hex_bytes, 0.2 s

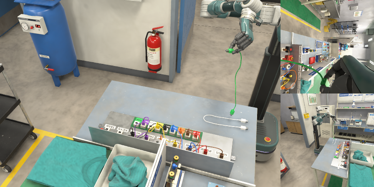R 388 696 1020, -68 70 -21, 28 -1 -96, 5, tips 16 34 124, 16 62 126, 7 45 65, -10 42 58, -22 42 52. Base. Camera 2003, -4 68 73, 100 5 0

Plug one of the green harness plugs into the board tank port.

7F3800823800800800FFF8008008008008008008008008008008008008008008008D465C803
